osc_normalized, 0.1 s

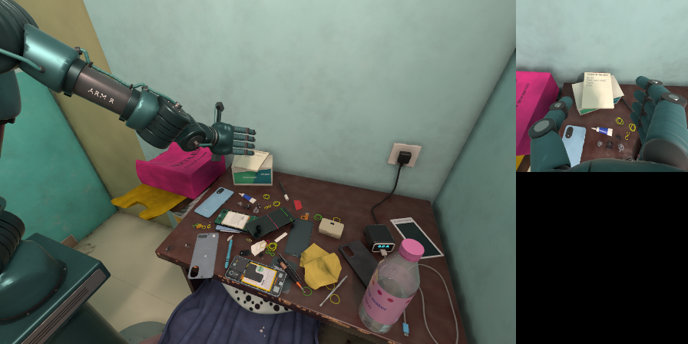R 595 -354 237, 84 -9 -54, -2 -99 13, 98, tips 0 -58 146, 35 58 147, 12 58 147, -12 58 147, -35 58 147. Camera -33 -712 621, 74 34 -58, 38 -92 -5

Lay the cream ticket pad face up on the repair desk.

[0.117, 0.007, -0.051, -0.032, 0.021, 0.044, -0.67, 0.000, 0.000, 0.000, 0.000, 0.000, 0.000, 0.000, 0.000, 0.000, 0.000, 0.000, 0.000, 0.000, 0.000, 0.000]
